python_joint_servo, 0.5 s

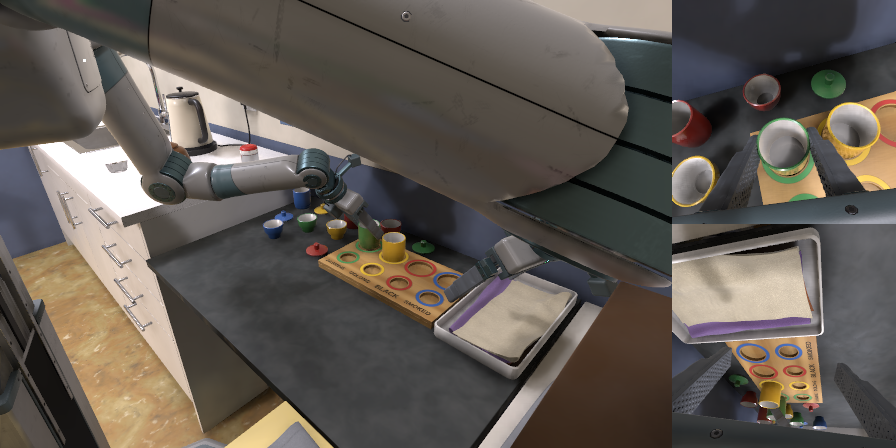R joints 62 39 -90 71 -66 50 103, 650 -181 913, 0 60 -80, -100 0 0, 128. L joints 12 17 -32 97 -6 -70 45, 636 203 849, 61 11 -79, 18 -98 0, 56. Torso joints 920. Base. Camera 187 -599 1331, 36 82 -45, 91 -42 -4
right.servo_j([1.075, 0.686, -1.574, 1.244, -1.160, 0.869, 1.803])
right.gripper.move(0.128)
left.servo_j([0.212, 0.293, -0.550, 1.694, -0.101, -1.227, 0.793])
left.gripper.move(0.056)
torso.move(0.920)
base.move(0.000, 0.000, 0.000)

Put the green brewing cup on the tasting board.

left.servo_j([0.208, 0.288, -0.551, 1.670, -0.108, -1.202, 0.798])
left.gripper.move(0.051)
base.move(0.000, 0.000, -0.001)
